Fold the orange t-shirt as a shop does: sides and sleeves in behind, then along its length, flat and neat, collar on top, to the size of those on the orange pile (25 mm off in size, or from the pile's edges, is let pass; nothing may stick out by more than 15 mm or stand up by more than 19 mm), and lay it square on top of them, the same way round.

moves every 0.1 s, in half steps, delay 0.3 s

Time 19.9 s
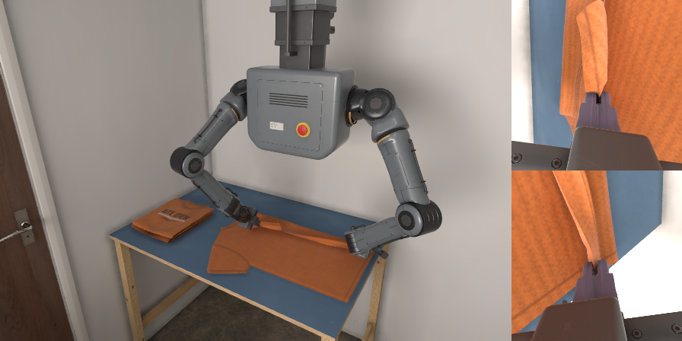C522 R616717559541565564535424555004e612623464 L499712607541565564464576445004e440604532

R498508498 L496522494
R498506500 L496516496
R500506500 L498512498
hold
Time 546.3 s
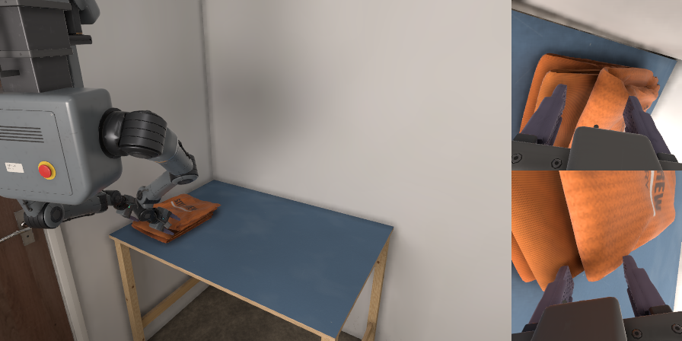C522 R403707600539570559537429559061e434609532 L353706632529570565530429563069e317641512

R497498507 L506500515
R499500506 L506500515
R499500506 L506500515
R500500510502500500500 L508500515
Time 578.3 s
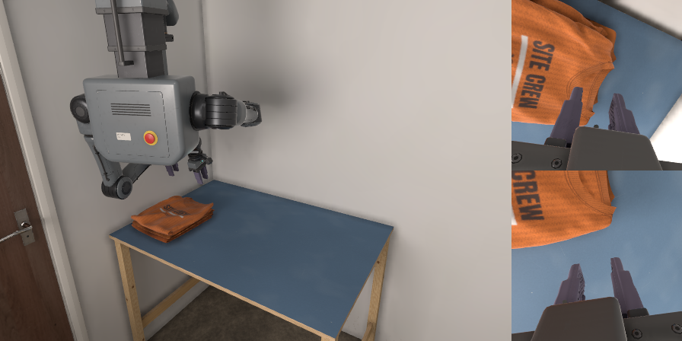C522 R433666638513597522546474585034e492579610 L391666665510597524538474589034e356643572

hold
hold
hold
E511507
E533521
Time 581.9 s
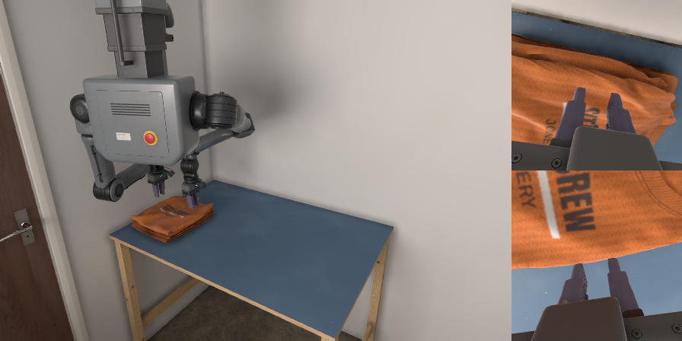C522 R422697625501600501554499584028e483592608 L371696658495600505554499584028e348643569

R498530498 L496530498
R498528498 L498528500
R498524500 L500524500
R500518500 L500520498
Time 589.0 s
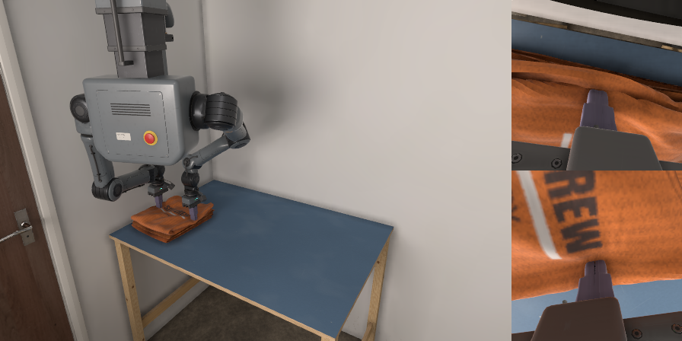C522 R421712624500600500554500584003e479600605 L369711658494600504555500584000e347643569

hold
R500504498500500500495 L500504498500500500495
hold
L500502498
hold
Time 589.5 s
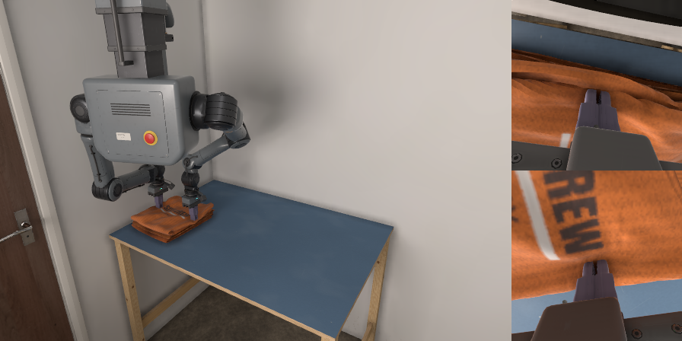C522 R421712624500600500554500584004e479600605 L369711658494600504555500584004e347643569

hold
hold
L498504498
hold
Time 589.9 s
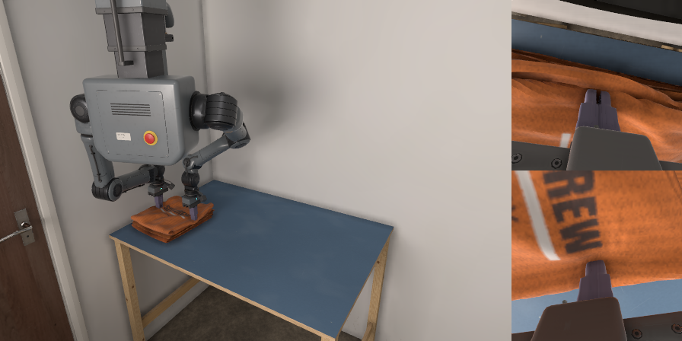C522 R421712624500600500554500584000e479600605 L369711658494600504555500584000e347643569

hold
hold
hold
L500504500
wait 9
R500496498 L500496498
R500488498500500500540 L498488498500500500540
R500484498500500500540 L500484500500500500540
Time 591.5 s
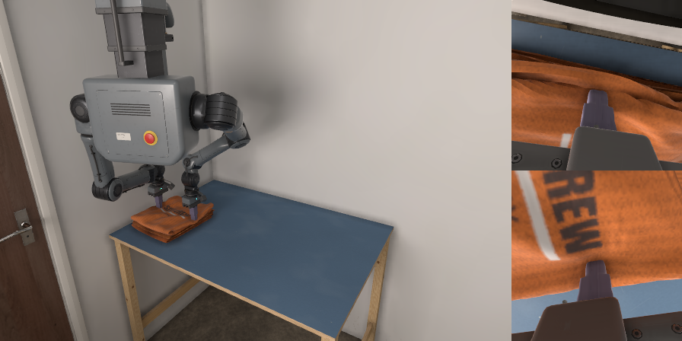C522 R421712624500600500554500584000e479600605 L369711658494600504555500584000e347643569

R500482500500500500540 L500482500500500500540
R500484500500500500540 L500482500500500500540
R500488500500500500540 L500488500500500500537
R498494500 L500494500
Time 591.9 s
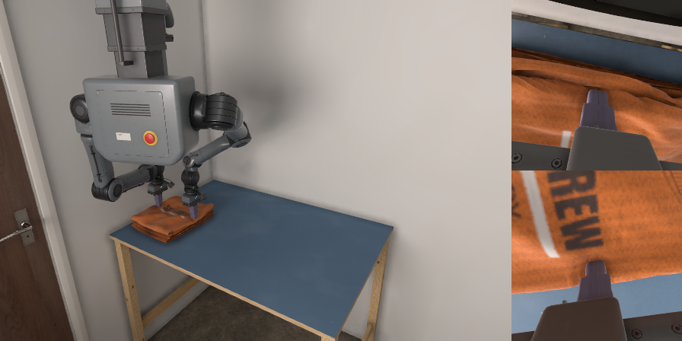C522 R421709624500600500554500584010e480598605 L369708658494600504555500584013e347643569

hold
L500500500
L500502500
R500506500 L500508500
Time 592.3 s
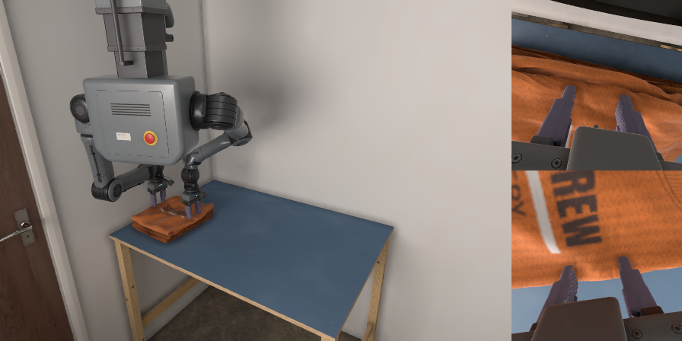C522 R421707624500600500554500584050e481598606 L369706657494600504555500584050e347643569

R500514500 L500514500
R500518498 L500516500
R500518500 L500518500
R500516502 L500518500
R500514500 L500514502
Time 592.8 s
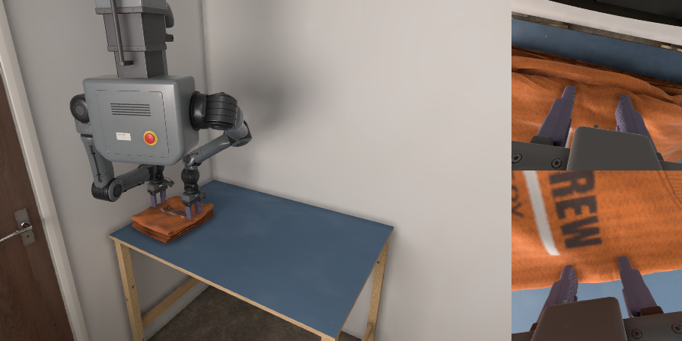C522 R421709624500600500554500584050e480599605 L369708658494600504555500584050e347643569

R502510498 L500508500
hold
hold
hold
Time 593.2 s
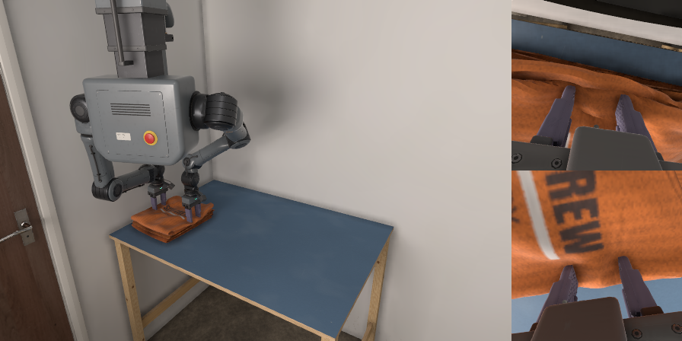C522 R421712624500600500554500584050e479600604 L369711658494600504555500584050e347643569

hold
R502504500
L500506500
hold
hold
hold
hold
L500504498
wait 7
R502504498500500498495 L500506500500500500495
hold
hold
hold
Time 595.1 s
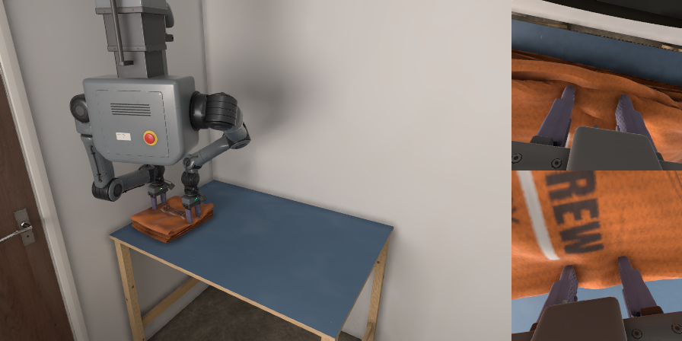C522 R421712624500600500554500584050e479600604 L369711658494600504555500584050e347643569

hold
L500504498
R502504500500502500495 L500504498500500500495
hold
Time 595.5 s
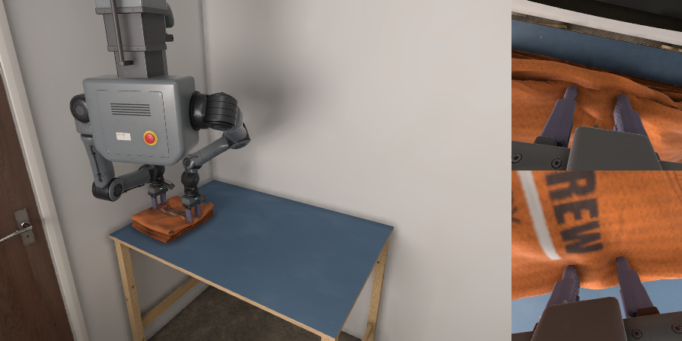C522 R421712624500600500554500584046e479600604 L369711658494600504555500584046e348643569

R502504498500500500500
L498506498
R502504500500500500495 L500506498500500500495
hold
hold
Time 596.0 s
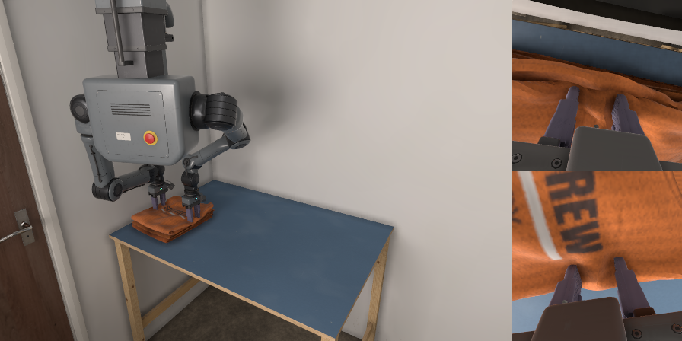C522 R421712624500600500555500584041e479600604 L369711658494600504555500584041e348643569

hold
R502506498500500498496 L500506498500500502496
R502504498
hold
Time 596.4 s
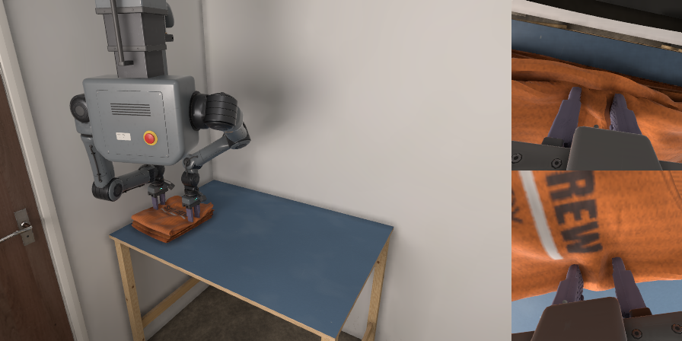C522 R421712624499600500555500584037e479600604 L369711658495600504555499584037e348643569

hold
R502506498500500500495 L498504498500500500495
hold
R502504498 L500506498
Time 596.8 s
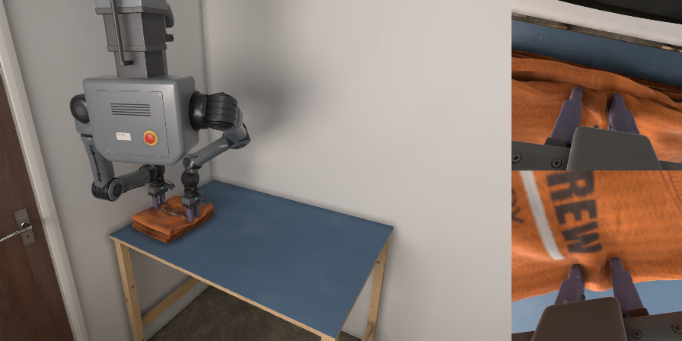C522 R421712624500600500555500584034e479600604 L369711658494600504555500584034e347643570

hold
R502504498500500500495 L500504498498500500495
R502506498
L500506498500500500500
hold
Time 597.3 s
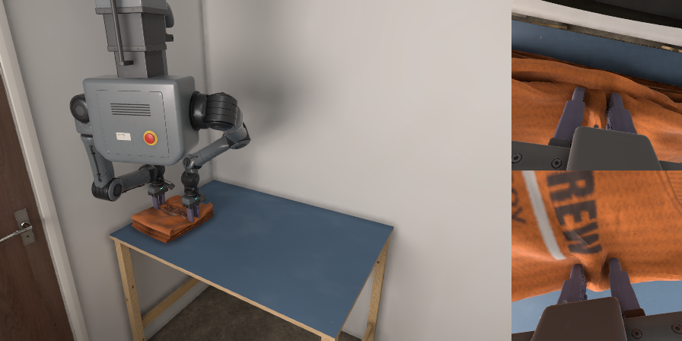C522 R421712624500600500555500584025e479600604 L369711658494600504555500584025e347643570

R502504498498500498494 L500504498500500500495
hold
L500506498
hold
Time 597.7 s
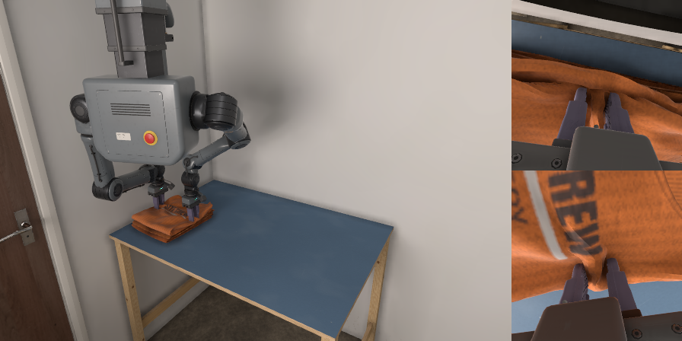C522 R421712624500600500554500584021e479600604 L369711658494600504555500584021e347643570

R502506498500500500495 L500504498500500500495
hold
R502504498
L500506498
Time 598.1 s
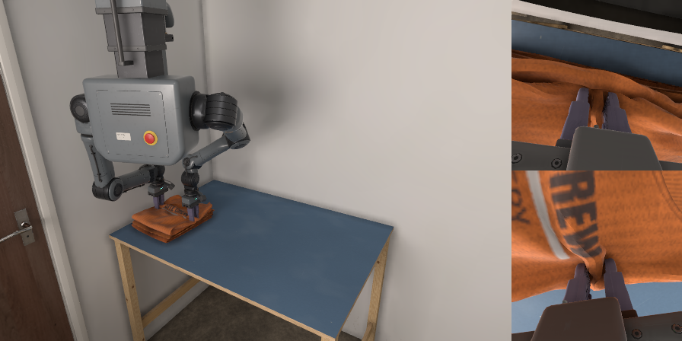C522 R421712624500600500554500584017e479600604 L369711658494600504555500584017e348643570

R502504498500502500495 L500506498500500500495
hold
R502506498
hold
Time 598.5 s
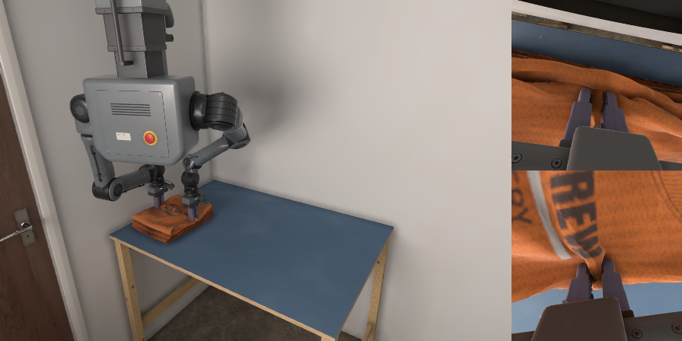C522 R421712624500600500555500584013e479600604 L369711658494600504555500584013e348643570

R502504498500500498496 L500504498500500500496
R502504498500500498504 L500504498500500500504
L498506496
R502504498500500500508 L498506496500500500508
R502504498500500500504 L500504498500500500504
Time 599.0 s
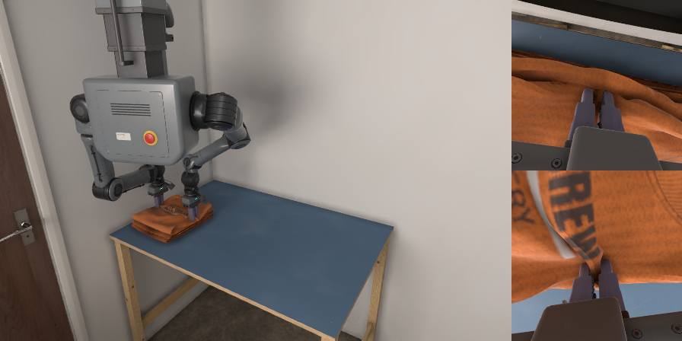C522 R421712624500600500555500584010e479600604 L369711658494600504555500584010e348643570

R502506498 L500506498
hold
hold
hold
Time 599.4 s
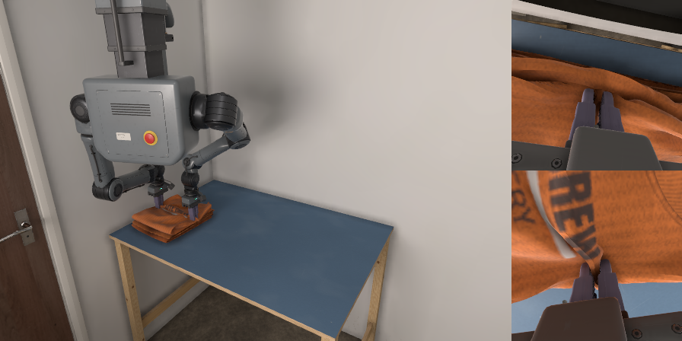C522 R421712624500600500555500584010e479601604 L369711658495600504554500584010e348643569

hold
R502506498500500500490 L498504496500500502490
hold
L498506498
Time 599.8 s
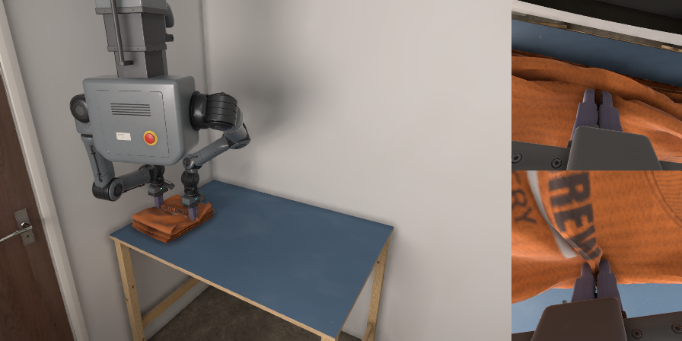C522 R421712624500600500555500584007e479600604 L369711658495600504554500584007e348643569

hold
hold
R502504496
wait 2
R500506498
hold
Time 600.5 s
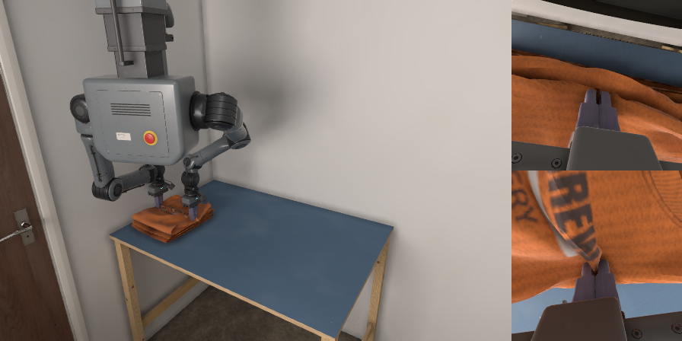C522 R421712624500600501555500584005e479600604 L369711658494600504554500584004e347643570

hold
L500504498
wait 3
R502500498 L498500498
R502494496 L498494498
R500488498 L500486498
R500480500 L500480500
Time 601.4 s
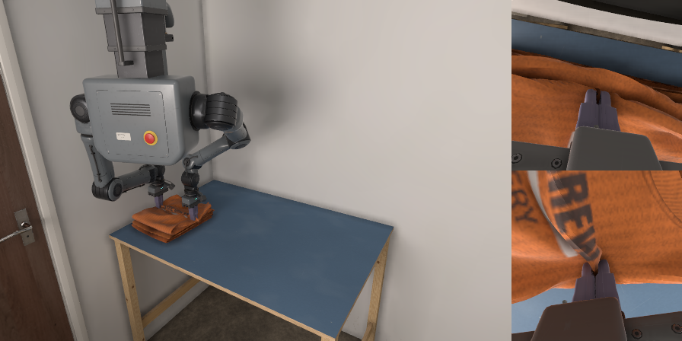C522 R421712624500600501555500584005e479600604 L369711658494600504554500584004e347643570

R498478502 L498478502502502502500
R498478504 L496478504
R496480504 L494480503
R496484504 L493484505502500502500
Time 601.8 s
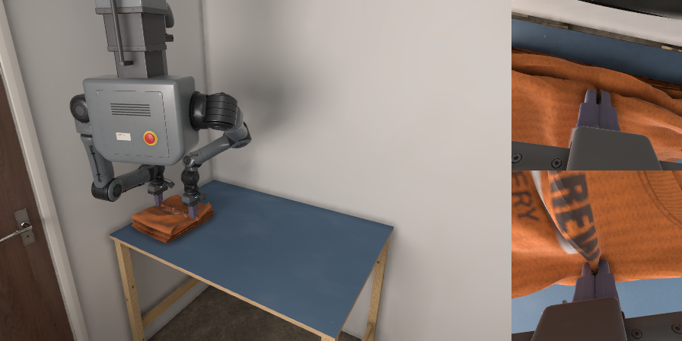C522 R421708624500600500555500584005e480599605 L369708658493600504555500584004e346643569

R494490503498500500500 L493490505
R494494503 L491494505
R494496503 L491498505502500502500
R494500503 L493500505
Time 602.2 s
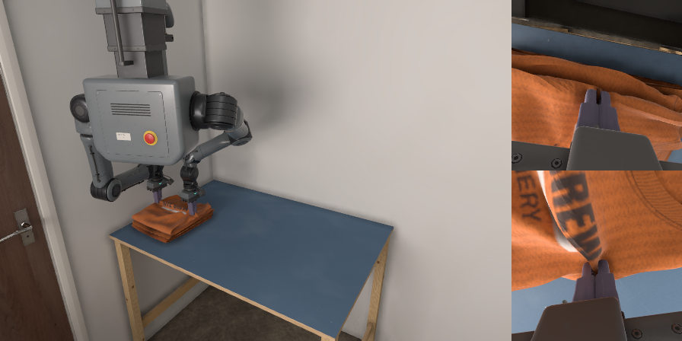C522 R420704625500600500555500584005e480597606 L368704659492600505555500583004e345643569

R494506503 L494504503
R496510504 L494508503502500502500
R498512502 L496512504
R498514500 L498516502
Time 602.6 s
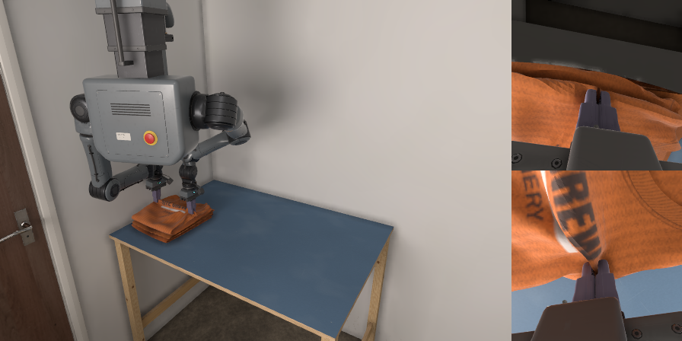C522 R419704626500600500555500584005e479597606 L366703660491599506555500583004e344643570

R498516500 L500516502
R500516500 L500516500502500502500
R500514500 L500514500
R502510500 L500510500
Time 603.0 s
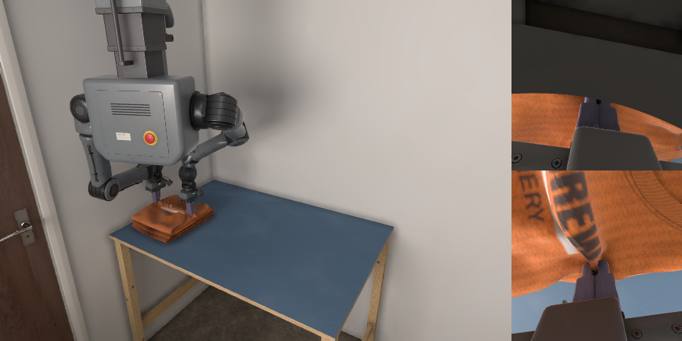C522 R418707626500600499555500584005e477599605 L365706660490599507555500583004e344643570

R502506500 L502504500
hold
hold
hold
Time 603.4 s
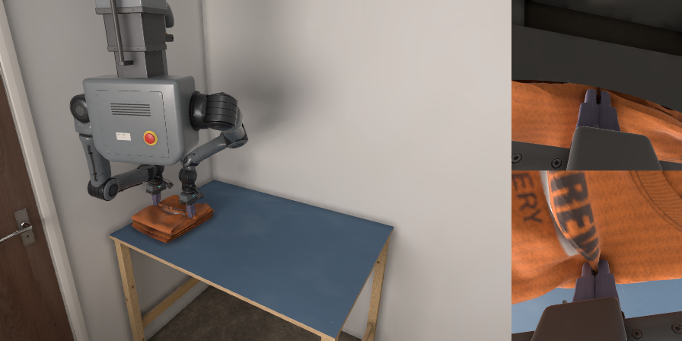C522 R418709626500600500555500584005e476600605 L365709660489599507555500583004e343643571

L500502500
hold
R500502500
hold
hold
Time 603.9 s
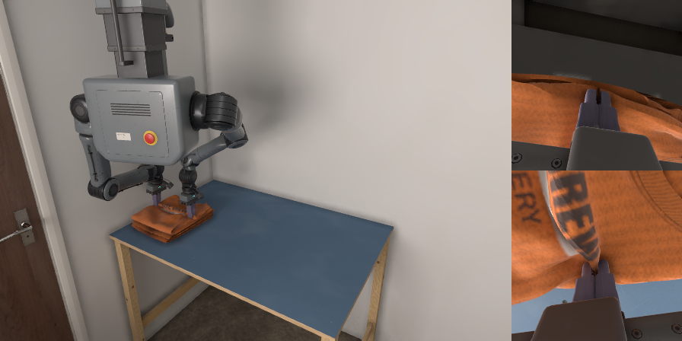C522 R418709626500600500555500584005e476600605 L366709660489599507555500583004e343643571

hold
hold
R500502500 L498502500
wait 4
R500502498500500500509 L500500500500500500510
L500502500500500500504
R500502500500500500510 L500502500500500500506
hold
R500500500500500500493
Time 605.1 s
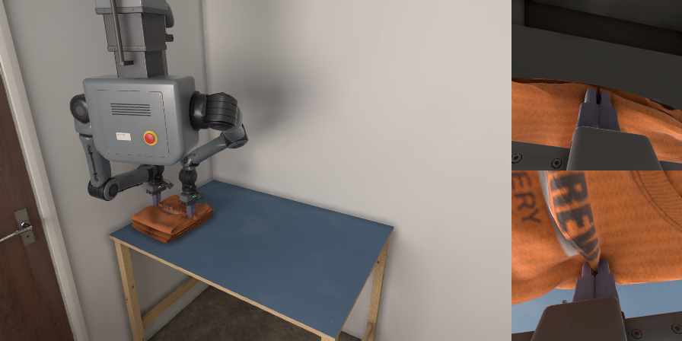C522 R418709626500600500555500584007e476600605 L365709660489599507555500583004e343643571

hold
R500502500 L500502500500500500497
hold
hold
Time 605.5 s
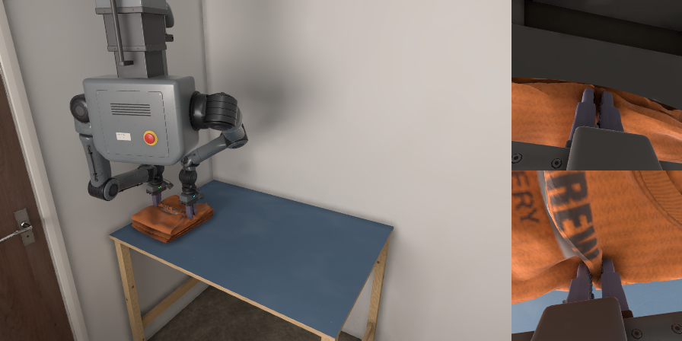C522 R418710626500600500555500584015e476600605 L365709660489599507555500583009e343643571

R500502500 L500502500500500500509
hold
hold
R500502500500500500505 L498502500500500500508
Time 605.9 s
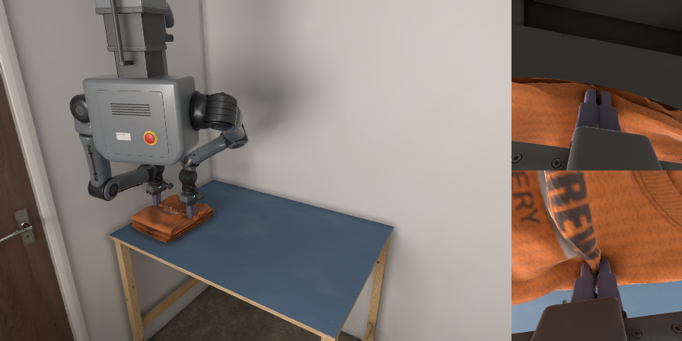C522 R418710626500600500555500584008e476600605 L365710660489599507555500583004e343643571

hold
L500502500
hold
L500502500
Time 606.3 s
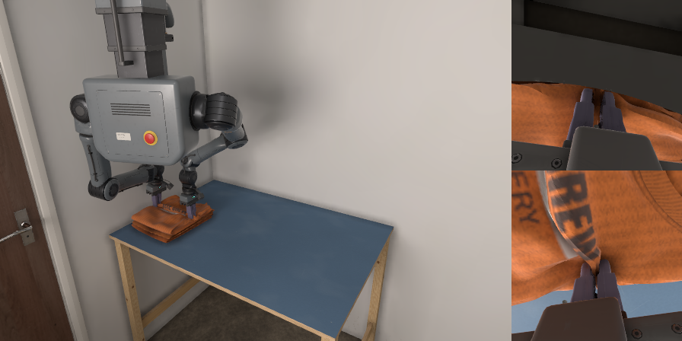C522 R418710626500600500554500584008e476600605 L365710660489599507555500583012e343643571

R500502500500500500497
hold
L500502500
R500502500500502500509
L500502500
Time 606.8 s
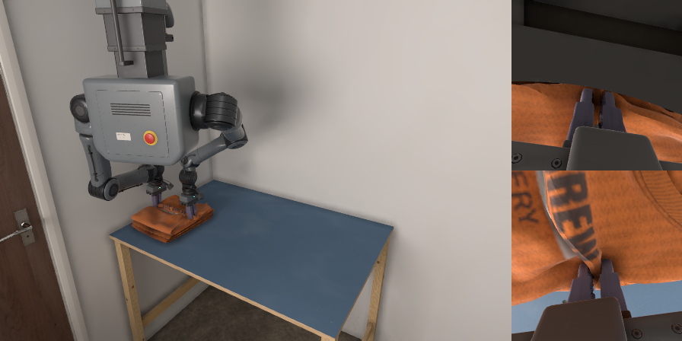C522 R418710626500600500554500584013e476600605 L365710660489599507555500583012e343643571

hold
hold
L498502500
R500502500
R500502500500500500504 L500502500500500500504
